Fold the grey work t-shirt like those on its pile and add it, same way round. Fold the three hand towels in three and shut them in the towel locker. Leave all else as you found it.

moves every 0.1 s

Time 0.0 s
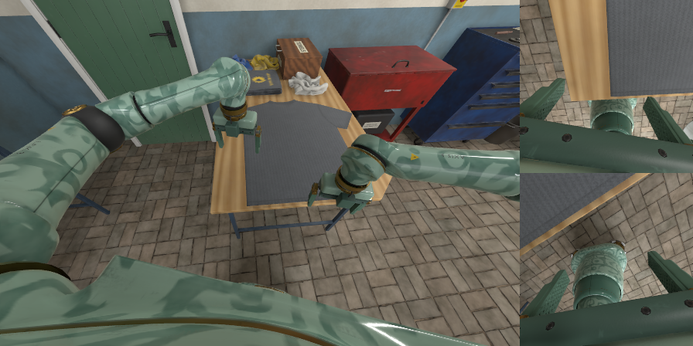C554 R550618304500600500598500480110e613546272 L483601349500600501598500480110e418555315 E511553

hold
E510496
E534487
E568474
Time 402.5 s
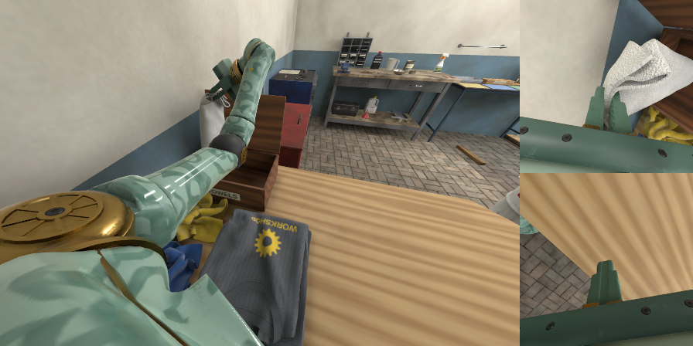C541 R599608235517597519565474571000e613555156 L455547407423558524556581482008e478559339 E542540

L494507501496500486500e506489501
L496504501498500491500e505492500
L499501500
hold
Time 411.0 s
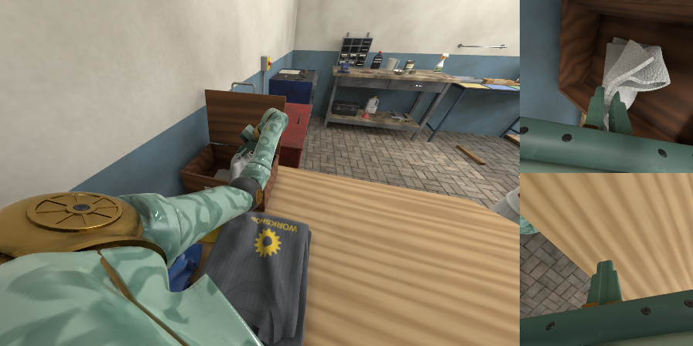C541 R599607235517597519565474571000e613555156 L477602400436575520571567477008e488582324 E542540

hold
hold
hold
hold
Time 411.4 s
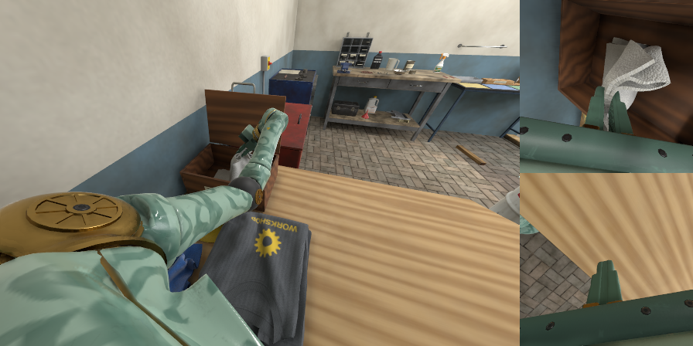C541 R599607235517597519565474571000e613555156 L477602400436575520571566477008e488582324 E542540

hold
hold
hold
L510512496499500496500e500502498
L521524493498500491500
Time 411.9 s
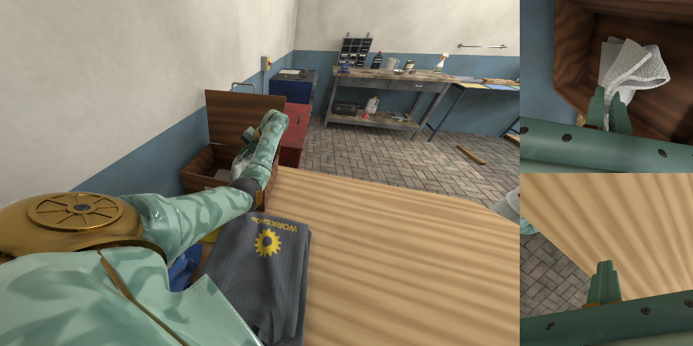C541 R599608235517597519565474571000e613555156 L480606399439577519574563477008e488582324 E542540

L523529493497500489500
L520528494497500489500
L517527494497500488500
L515527494496500488500
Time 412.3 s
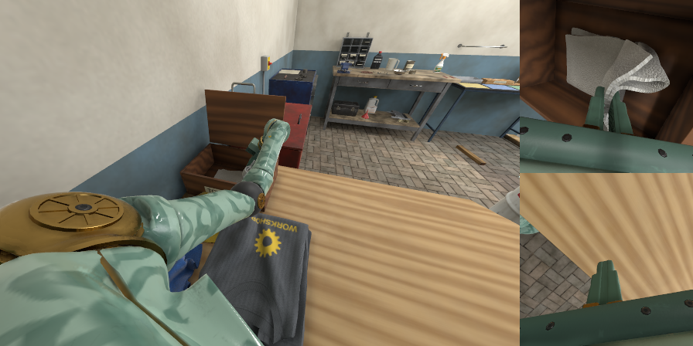C541 R599608235517597519565474571000e613555156 L489618397453587515583549474008e490583322 E542540

L513526496496500488500
L511523497497500489500
L506514498498500493500
hold
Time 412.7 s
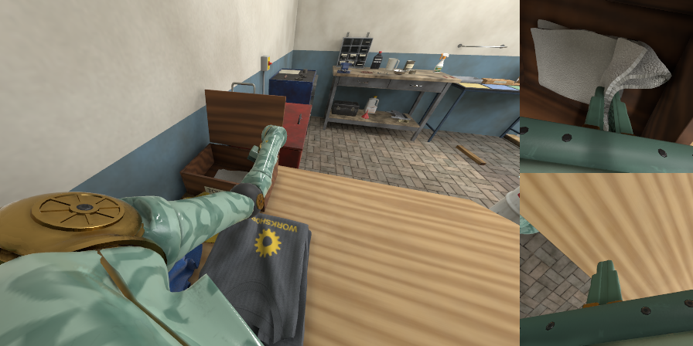C541 R599608235517597519565474571000e613555156 L493626396464592511588538472008e489584322 E542540

hold
L500499500500500499500
hold
hold
L500500499500500500517
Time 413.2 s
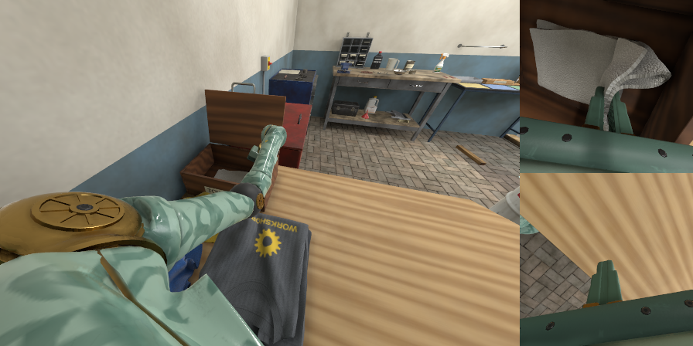C541 R599608235517597519565474571000e613555156 L493626396464593511588537472008e489584322 E542540

L501499499500500500540
L503497498500500499534
L505494498500500498508
L508486497499500497500
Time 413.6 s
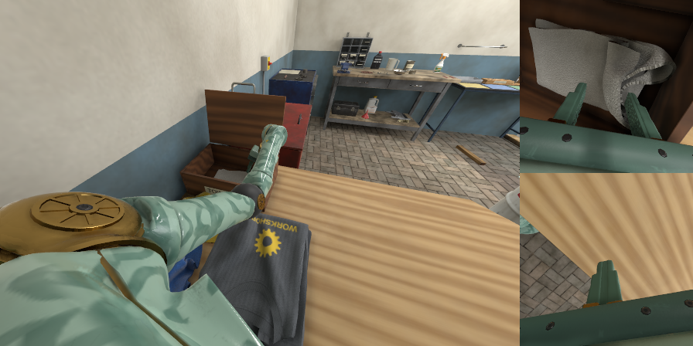C541 R599608235517597519565474571000e613555156 L494625395465593511589536472055e490584321 E542540

L509477497
L508466498499500497500
L505462498499500496500
L502474499
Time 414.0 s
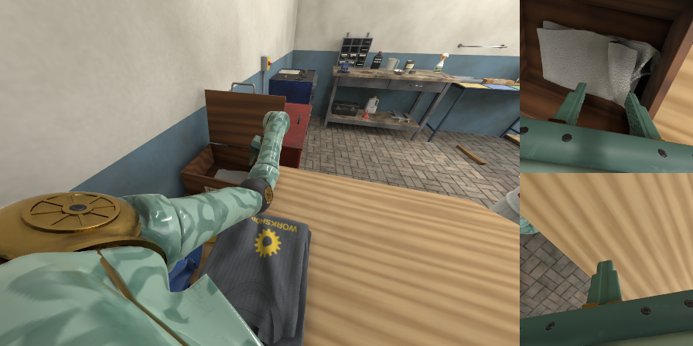C541 R599608235517597519565474571000e613555156 L497612394470595510590531471055e495579321 E542540

L500491500
L500499500
hold
hold
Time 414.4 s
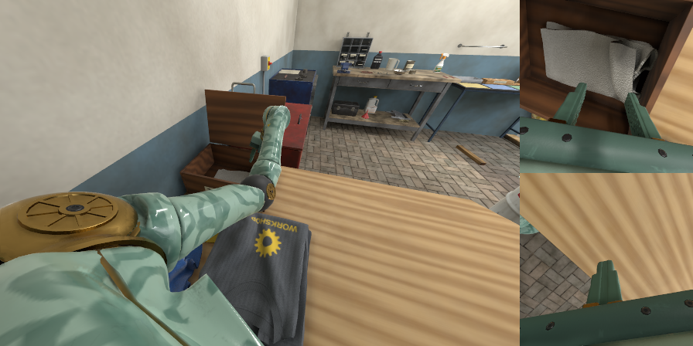C541 R599608235517597519565474571000e613555156 L497610394470595509591531471055e496577322 E542540

hold
L485502504499500496505
L470504508499500492510
L464506509499500490500e478510508
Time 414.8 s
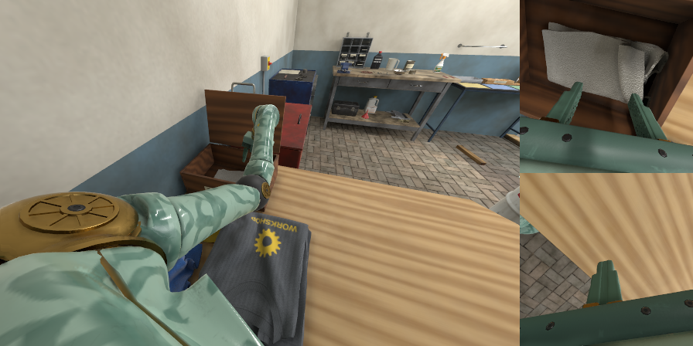C541 R599608235517597519565474571000e613555156 L490611396478597508593524471065e493579323 E542540

L468509508499501490505
L473511507499501491500
L477513505499500491500
L480517504499499493500
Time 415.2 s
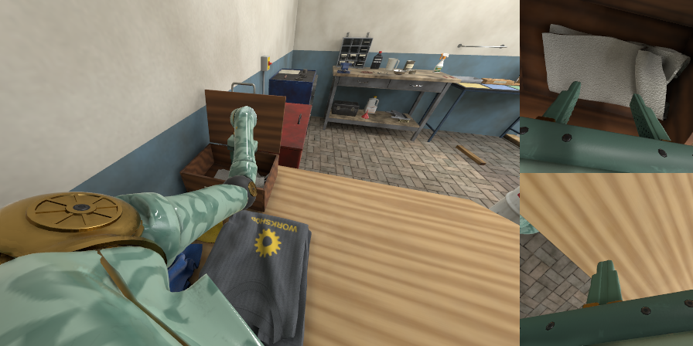C541 R599608235517597519565474571000e613555156 L479617399491599507595511470070e484582326 E542540

L481521504499498494500
L484528504500497495500
L486533503500497495500
L489539502500498495500
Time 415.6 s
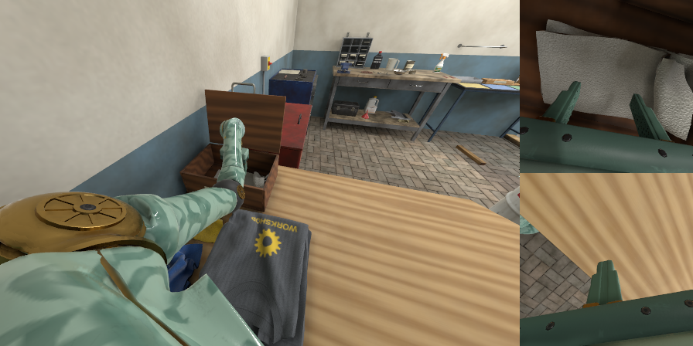C541 R599608235517597519565474571000e613555156 L472630401498600505596503474070e476586327 E542540

L492539501500498496500
L495525500
L498509500
hold
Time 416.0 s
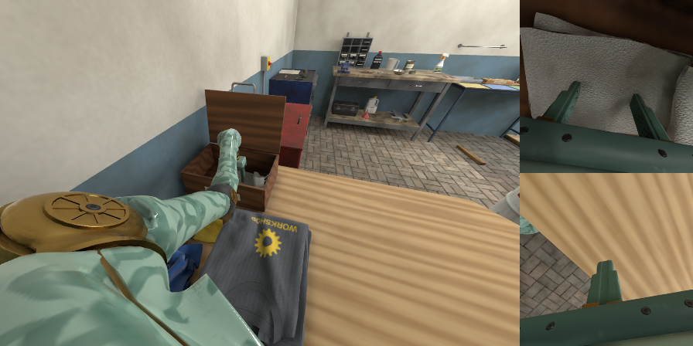C541 R599608235517597519565474571000e613555156 L470639401501600505597500475070e471589326 E542540

hold
L500503500
L500507500
L500507500
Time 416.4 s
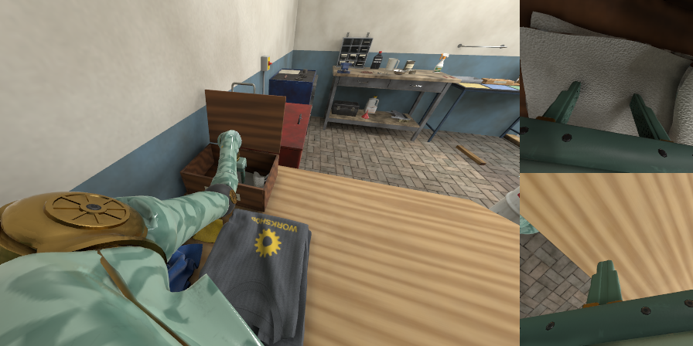C541 R599608235517597519565474571000e613555156 L471641401501600505597501475070e470590326 E542540

L500505500500500499500
L500503499
hold
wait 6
L500501500
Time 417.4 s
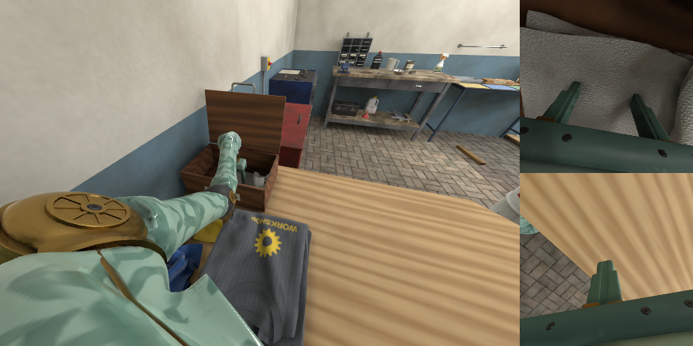C541 R599608235517597519565474571000e613555156 L471642401502600505597500475070e470590326 E542540

L500502500
L497502501500501500500
L493501503500502500500
L488500504500503500500
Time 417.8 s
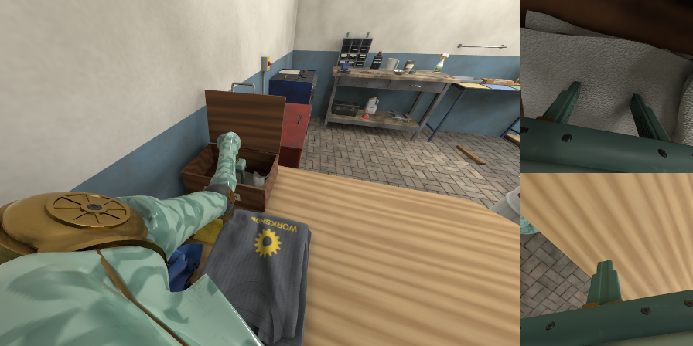C541 R599608235517597519565474571000e613555156 L469642402502600505596500473069e469589327 E542540

L485500505500503500500
L485501506500503500500
L485500507500503500500
L486500506500503500500
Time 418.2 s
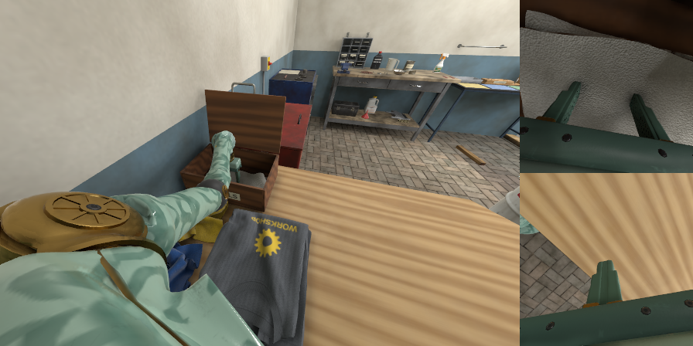C541 R599608235517597519565474571000e613555156 L464642404502600505595500469069e464587330 E542540

L487500505500503500500
L489500504501503500500
L492500504501502500500
L495501502
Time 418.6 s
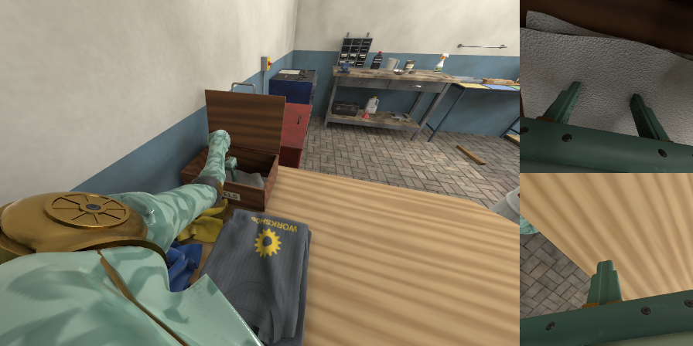C541 R599608235517597519565474571000e613555156 L459642406502600505594500465069e461586331 E542540

hold
hold
hold
L502487499500500500490
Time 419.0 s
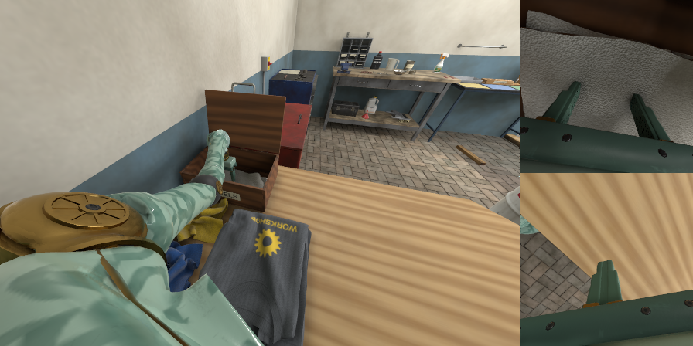C541 R599608235517597519565474571000e613555156 L459642406502600505594500465069e460586331 E542540

L505474498500500500490
L509473496500500500490
L512480494500499500481
L517484494500498500500
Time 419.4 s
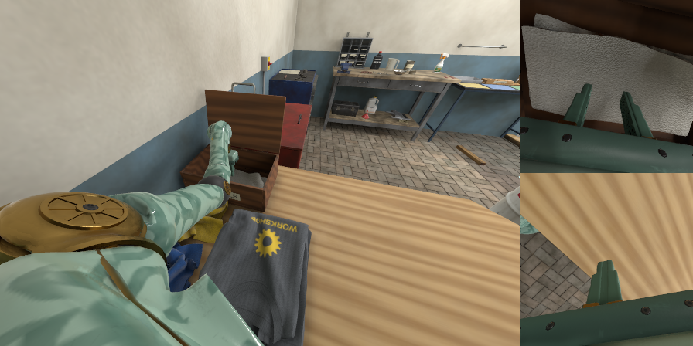C541 R599608235517597519565474571000e613555156 L463632405502600506594500466040e466586330 E542540

L522486492499498500490
L527489490499498501500
L532491489500498501490
L537494488
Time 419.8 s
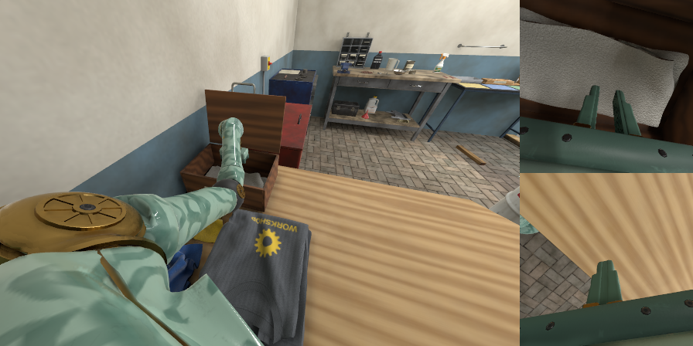C541 R599608235517597519565474571000e613555156 L475627400501600506595501469020e476586327 E542540

L536496488499499500500
L523498492
L508499497
hold
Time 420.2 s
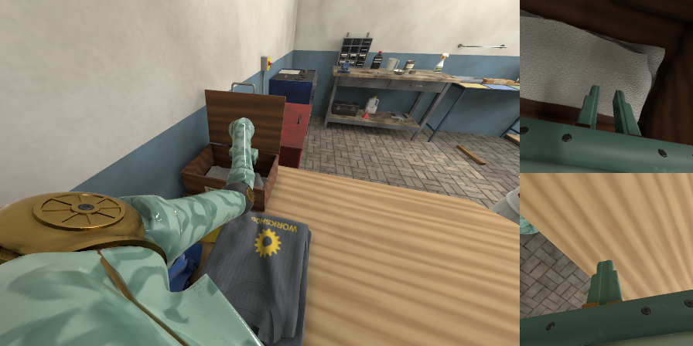C541 R599608235517597519565474571000e613555156 L483626398501600505595500470020e483586324 E542540

hold
L499484500501501501505e503498500
L498469499503502503510e509494501
L497462498503502504500e513490501
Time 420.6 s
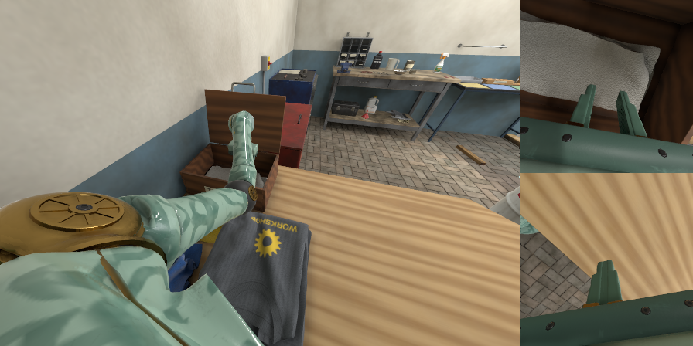C541 R599607235517597519565474571000e613555156 L483618397499600507595504468030e484585324 E542540

L494461496502503505510e513488501
L482460492503505506500
L473462489504507507500
L480477491503505505500
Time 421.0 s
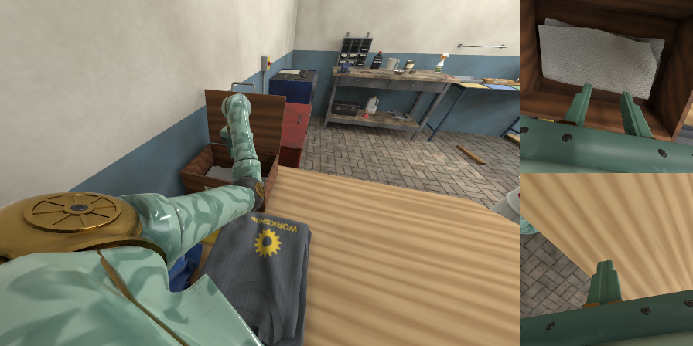C541 R599607235517597519565474571000e613555156 L475602394491599513591513462040e489581324 E542540

hold
L498500500
hold
hold
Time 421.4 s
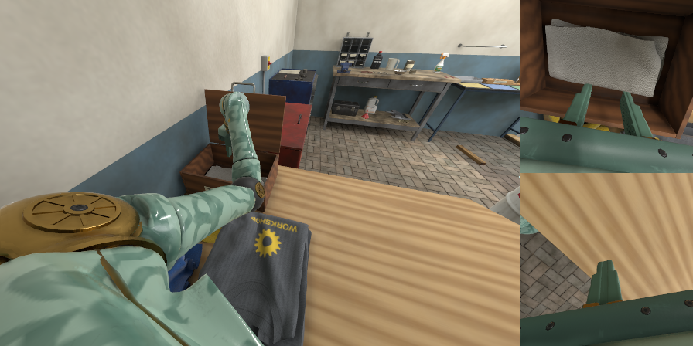C541 R599607235517597519565474571000e613555156 L474601394490599514591514461040e489581324 E542540

L500499499
hold
L500498500
hold
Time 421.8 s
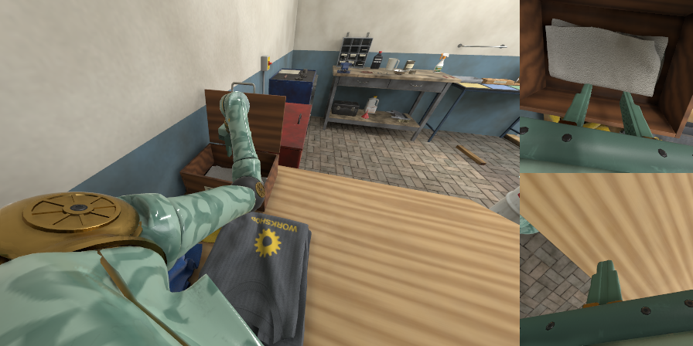C541 R599607235517597519565474571000e613555156 L474601394490599513591514461040e490581324 E542540

hold
hold
B500498502
B500492506
B500484513
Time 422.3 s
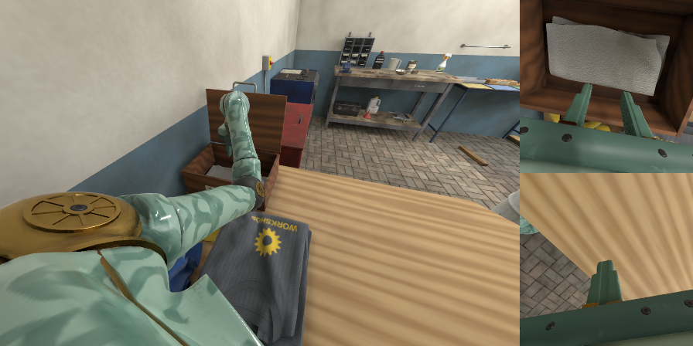C541 R600607234517597519565474571000e613555155 L475601394491599513591514461040e490581324 E542540

L501499498 B500475520
B501467526
B501460532
B501454537
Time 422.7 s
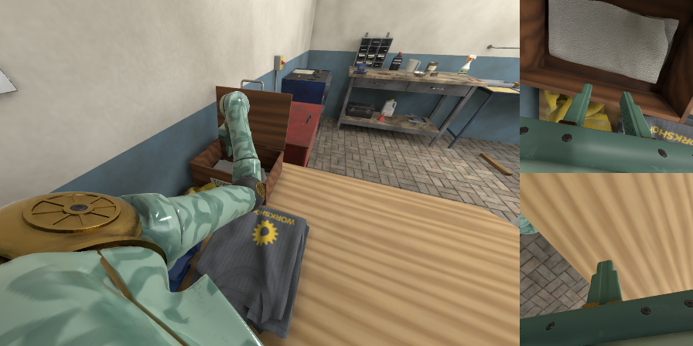C541 R599607235517597519565474571000e611555155 L474601394491599513591514461040e490581325 E542540

B502449541
B502445543
B502443545
B502443546
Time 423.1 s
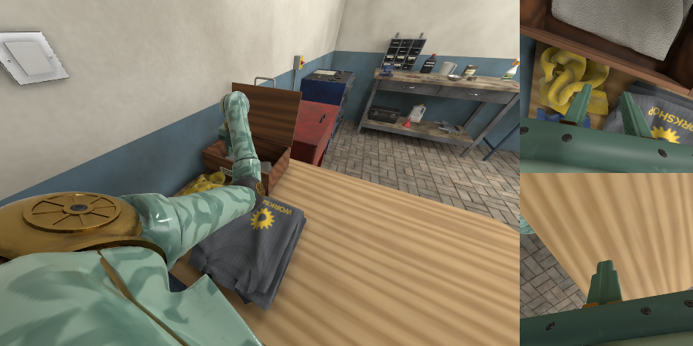C541 R599607235517597519565474571000e610555156 L474601394491599514591514461040e489581326 E542540

B502443546
B502446543
B502449540
B501453537
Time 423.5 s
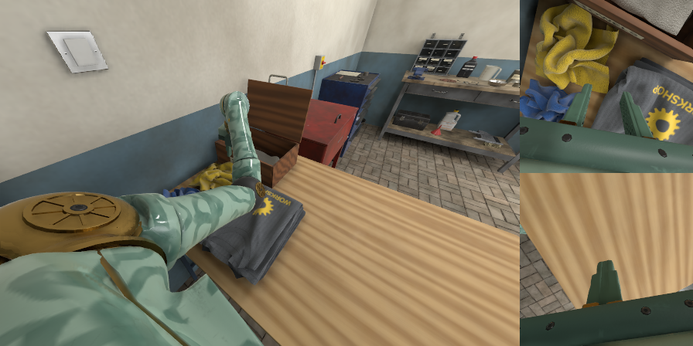C541 R599607235517597519565474571000e610555156 L474601394491599514591514461040e489581325 E542540

B501459533
B501467527
B500475520
B500483513
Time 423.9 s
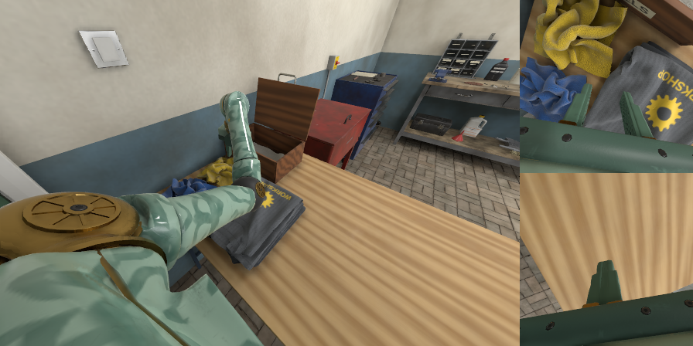C541 R599608235517597519565474571000e612555156 L474601394490599514591514461040e489581324 E542540

B500492506
hold
hold
hold
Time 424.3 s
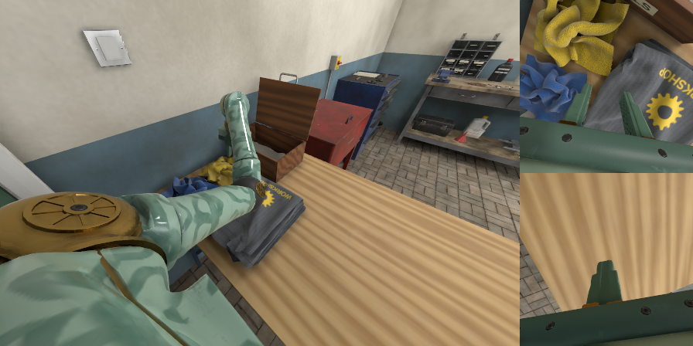C541 R599607235517597519565474571000e613555156 L474601394490599513591514461040e490581323 E542540

hold
hold
L498500501
L495502506502499499500
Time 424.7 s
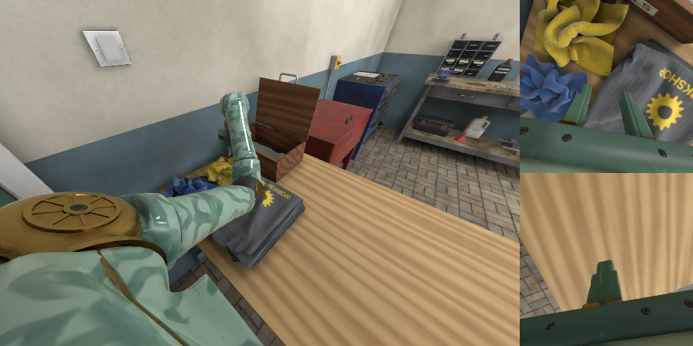C541 R599607235517597519565474571000e613555156 L474601394491599514591514461040e490581324 E542540

L491503513505499499500e480510505
L486505519508498498500e466516507
L482508522509498497500e456518507
L480512521508500497500e447518506
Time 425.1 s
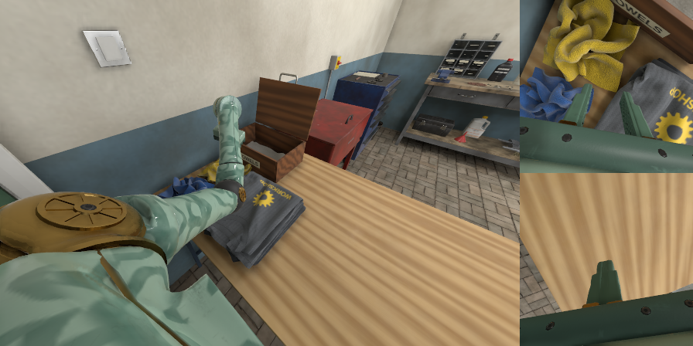C541 R599607235517597519565474571000e613555156 L468604403493597524592515465040e477586327 E542540

L480515516506501497500e439516504
L480520510503501496500e432511502
L480524501498501495500e430504499
L479529491494500495500e431498497
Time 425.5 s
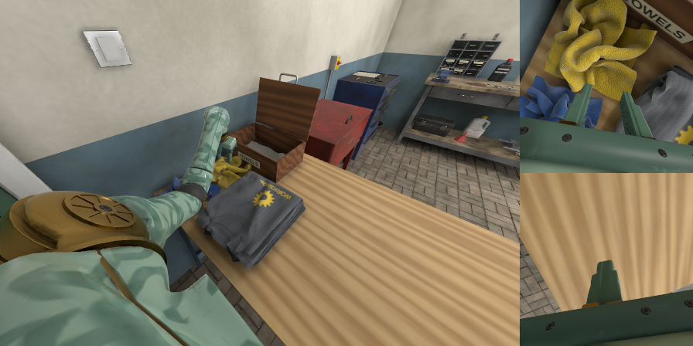C541 R599607235517597519565474571000e613555156 L460614406498597525593511464040e450591328 E542540

L478530483490499496500e437492495
L476529477487497497500e443486495
L477524475487495498500e452483495
L479518476488495498500e463483496
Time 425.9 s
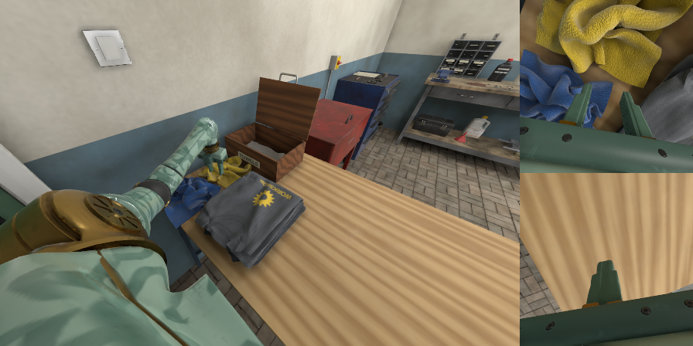C541 R599607235517597519565474571000e613555156 L450625396499600508595503468040e426586326 E542540

L483513480490495499500e474485497
L489508487493497500500e485490498
L495503494
hold
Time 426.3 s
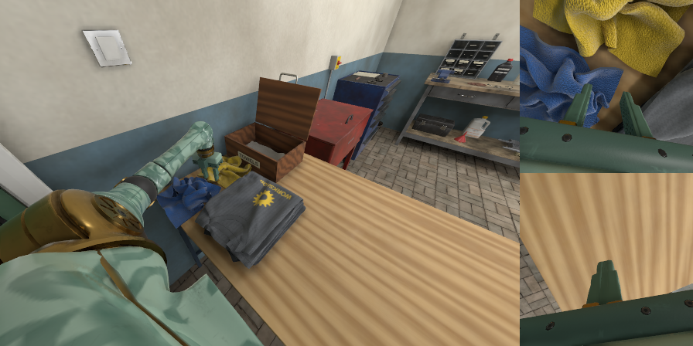C541 R599607235517597519565474571000e613555156 L446628392500600500596500471040e419581325 E542540

hold
hold
L499517501500501499500
L499534502500503499500
L500537501500503500500
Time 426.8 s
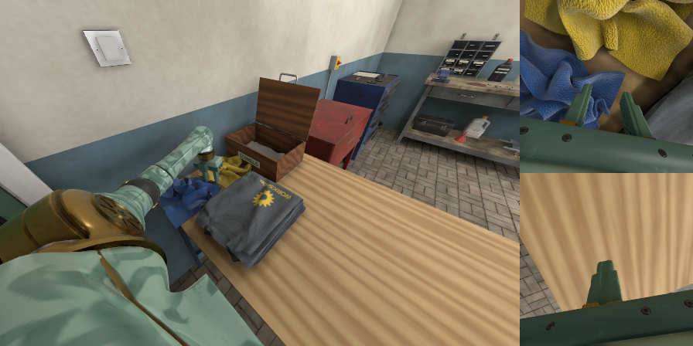C541 R599607235517597519565474571000e613555156 L446635392500600500595499469040e421584325 E542540

L500531500500502500500
L500518500501501500500
L500506500501501500500
hold
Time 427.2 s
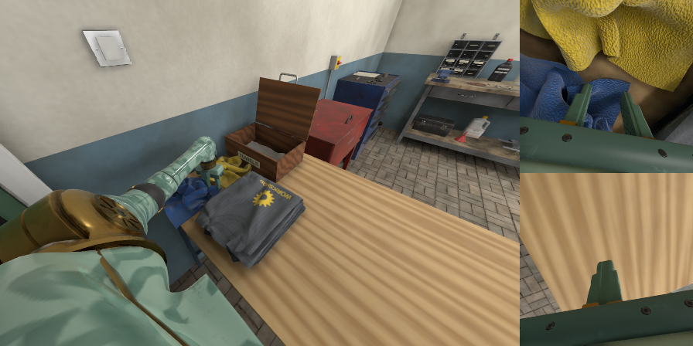C541 R599607235517597519565474571000e613555156 L446644393500600500595500467040e423587324 E542540

hold
hold
hold
L500503499
L500506499
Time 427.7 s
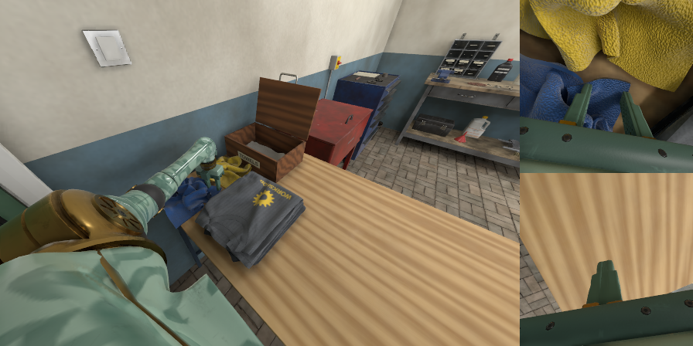C541 R599607235517597519565474571000e613555156 L446645392500600500594500467040e423587324 E542540

L500507500
L499505500
hold
hold
hold
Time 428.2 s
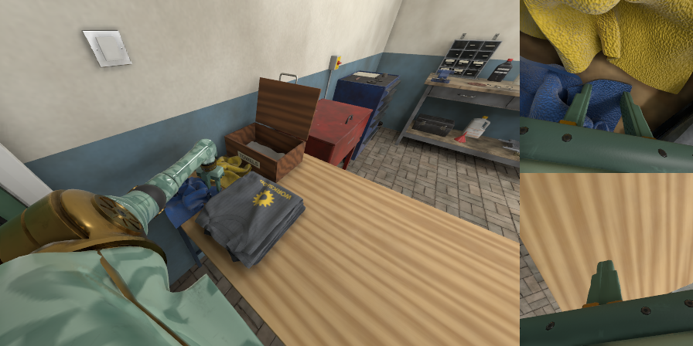C541 R599607235517597519565474571000e613555156 L446646393500600500594500467040e423587324 E542540

L498502500500500500493
L497502501500500499486
L496502501
L496501501500500500494
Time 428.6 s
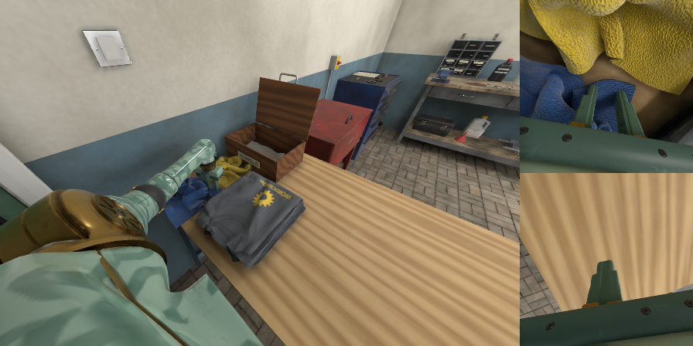C541 R599607235517597519565474571000e613555156 L445646393501600500594500467026e423587324 E542540

L496502501
L496501501500500500493
L495501501
L495501501500500499496
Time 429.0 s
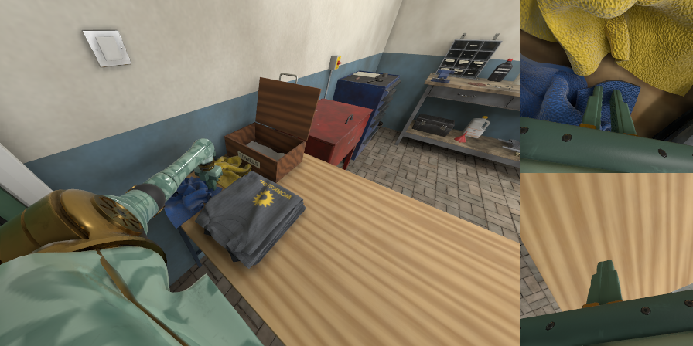C541 R599607235517597519565474571000e613555156 L443646394500600500594500467013e423587324 E542540

L496501501
L496501501499500500497
hold
L499501500500500500508
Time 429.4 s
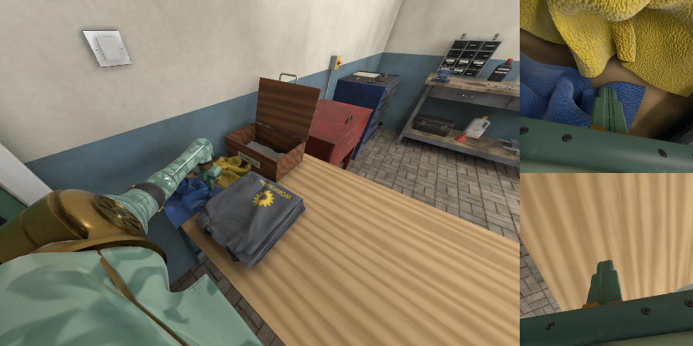C541 R599607235517597519565474571000e613555156 L442646394501600500594499467000e423586324 E542540

hold
hold
hold
hold
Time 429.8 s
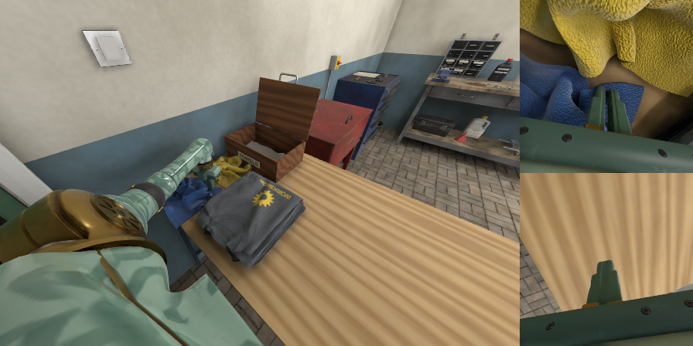C541 R599607235517597519565474571000e613555156 L442646394501600500594499467006e423586324 E542540

L499501500500500500495
hold
hold
hold
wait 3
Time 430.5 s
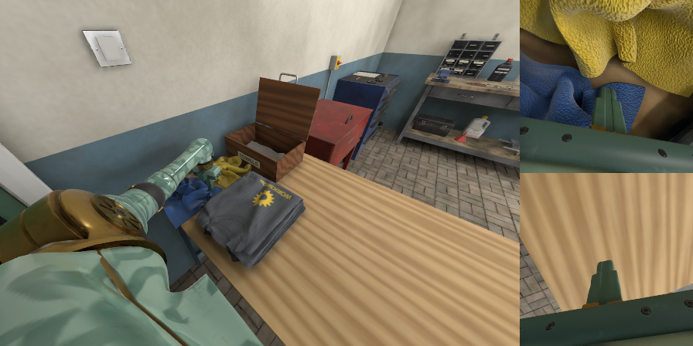C541 R599607235517597519565474571000e613555156 L442646394501600500594500467000e423586324 E542540

L505497499500500502520
L509493499501500503538
L511493498
L509496497
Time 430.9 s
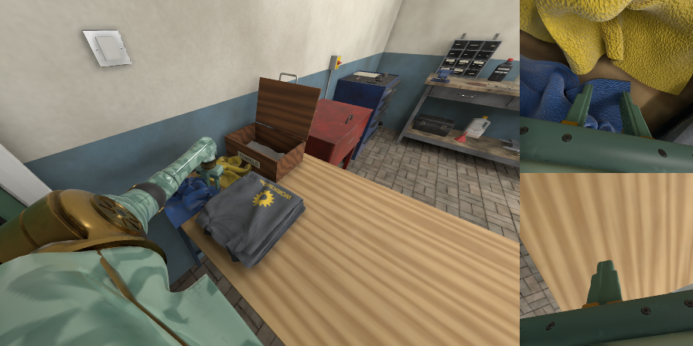C541 R599607235517597519565474571000e613555156 L445644393498600501594502467038e423587324 E542540

L505501498
L502504499
L500503500
hold
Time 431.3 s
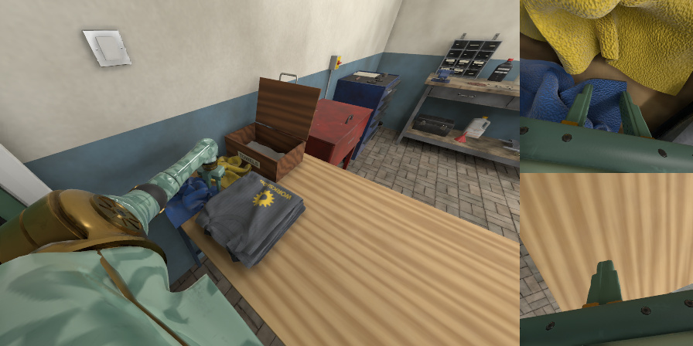C541 R599607235517597519565474571000e613555156 L446645393498600501594502467038e424587324 E542540

hold
hold
L500502500
L500504500
L500505499
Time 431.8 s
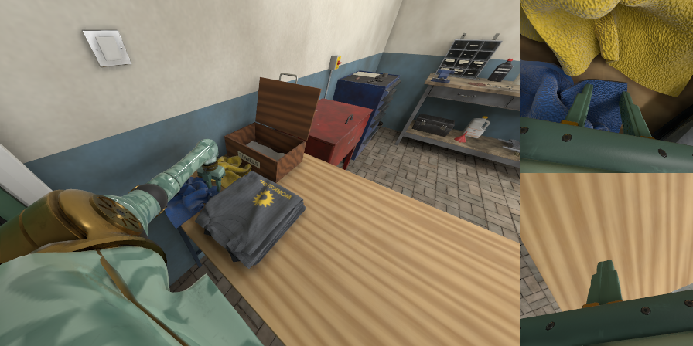C541 R599607235517597519565474571000e613555156 L446646393498600501594502467038e424587324 E542540

L500504499
hold
hold
L498502500500500500494
L497502501500500500490
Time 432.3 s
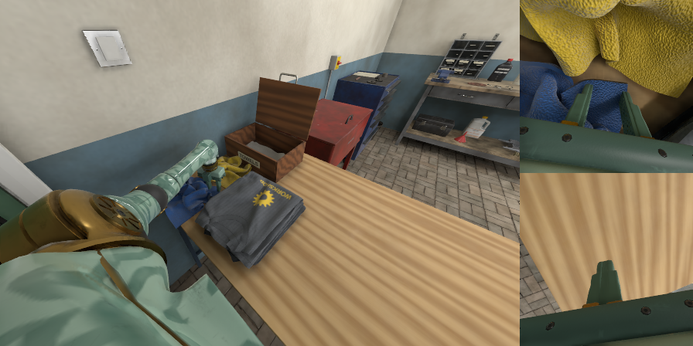C541 R599607235517597519565474571000e613555156 L446647393498600501594502467032e424587324 E542540

L496502501500500500494
L496502501500500500490
L495502501
L495502501500500501495
